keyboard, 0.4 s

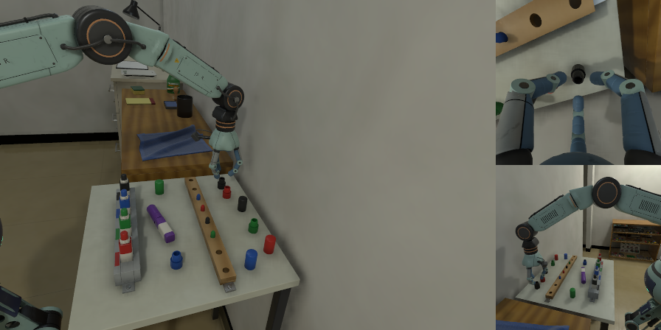R -34 457 821, 1 100 0, 49 0 87, 39, tips 0 -28 147, 23 14 146, -24 14 146. Base. Camera 519, 5 46 89, 99 -11 0

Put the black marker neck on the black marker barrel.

> d1 f25 s1 x1
